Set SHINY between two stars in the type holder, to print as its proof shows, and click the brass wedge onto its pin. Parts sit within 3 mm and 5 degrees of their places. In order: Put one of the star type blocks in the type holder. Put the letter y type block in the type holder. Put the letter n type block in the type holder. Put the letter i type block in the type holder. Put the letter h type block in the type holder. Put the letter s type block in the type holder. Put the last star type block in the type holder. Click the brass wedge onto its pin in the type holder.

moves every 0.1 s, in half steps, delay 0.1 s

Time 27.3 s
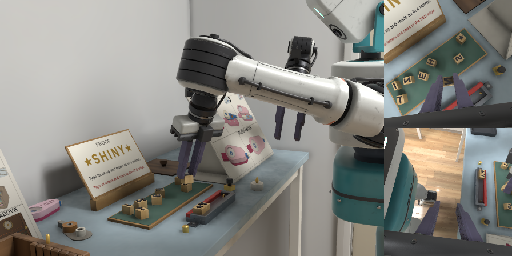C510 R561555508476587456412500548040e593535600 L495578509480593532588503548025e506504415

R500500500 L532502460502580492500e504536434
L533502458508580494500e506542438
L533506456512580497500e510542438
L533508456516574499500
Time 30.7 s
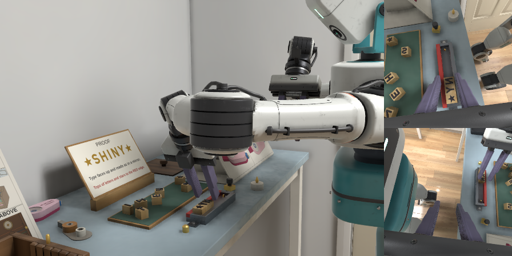C510 R561555508476587456412500548040e592535600 L507584490524588542588499452036e510522389

L406480499502508498500e486496533
L392498500502508498500e481500549
L386504499502506500500
L390508500502506500500
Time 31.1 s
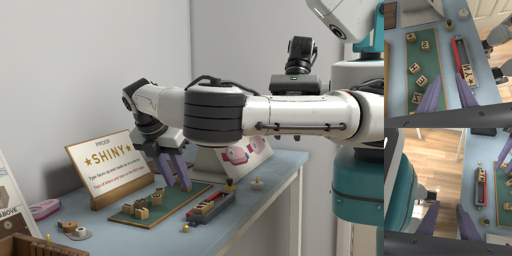C510 R561555508476587456412500548040e592535600 L488578490527586542585499447036e507521396

L394510500502506500500
L410514501
L434518500502500502500
L458516500500500502500
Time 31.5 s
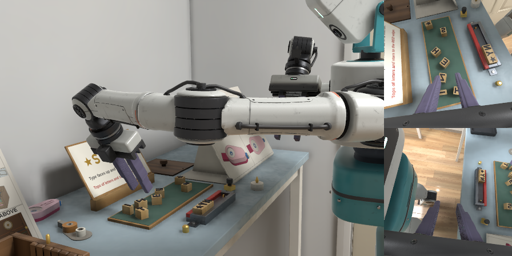C510 R561555508476587456412500548040e592535600 L465580490530585543582499443036e503524413

L478510499
hold
L498502500
hold
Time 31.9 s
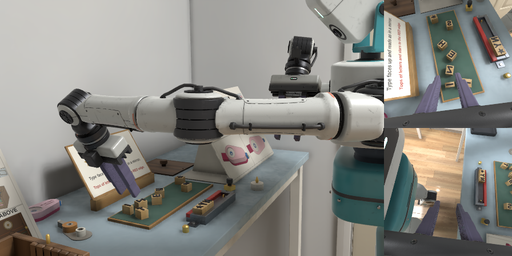C510 R561555508476587456412500548040e592535600 L460582490530585543582499443036e503525420

hold
L500510500
L500522498500498502500
L500530498
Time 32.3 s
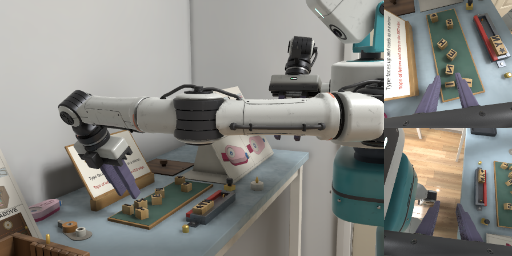C510 R561555508476587456412500548040e592535600 L460584490529586542582500443036e503525420

L500528500
L500524500
L500518500
hold
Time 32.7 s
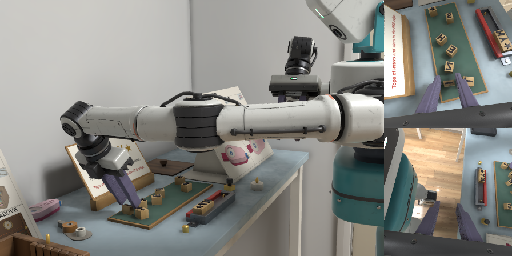C510 R561555508476587456412500548040e592535600 L460590489529586543583500444036e503528419

hold
hold
L500500500500500500464
hold
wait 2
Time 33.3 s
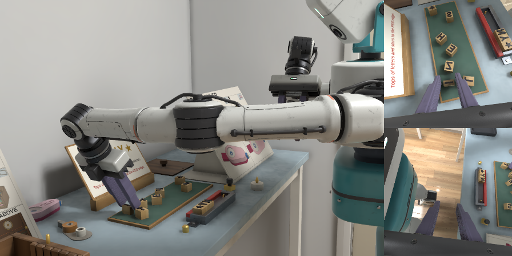C510 R561555508476587456412500548040e592535600 L460590489529586543583500444026e503529419

hold
hold
L500490500
L500472500
L514454503
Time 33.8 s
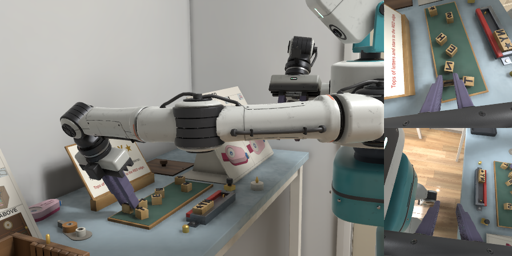C510 R561555508476587456412500548040e592535600 L459589489529586543583500444025e503528419

L542442504500498500500
L572452506500496500500
L598476510502494498500e515480419
L611496513502494498500
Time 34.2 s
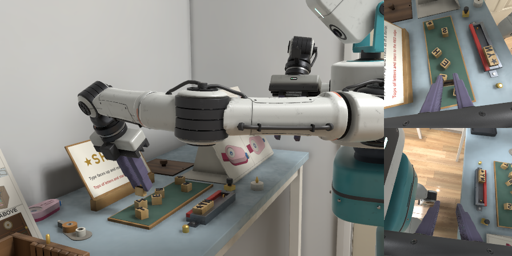C510 R561555508476587456412500548040e592535600 L471578491527586543584501446025e504523409

L617502513500494498500
L617504513500494496500
L615508513500494496500
L601512512500496498500
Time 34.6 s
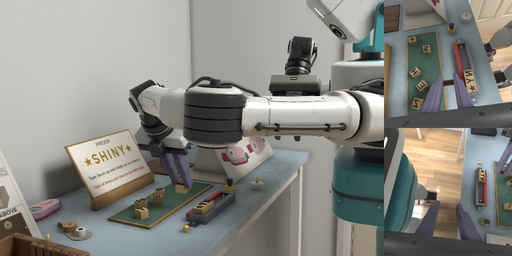C510 R561555508476587456412500548040e593535600 L496579493525586545587500451025e508521395

L576514508500498498500
L548514505
L522510503e500496500
L508504502
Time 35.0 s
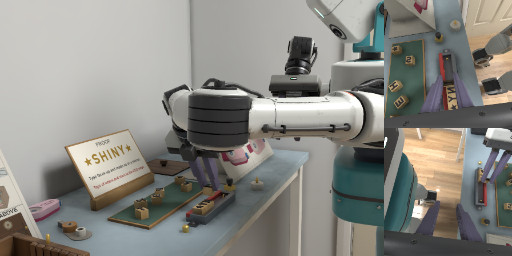C510 R561555508476587456412500548040e593535600 L511582495525586545588500452025e509522391

hold
hold
hold
L500512498500498502500
L500524498
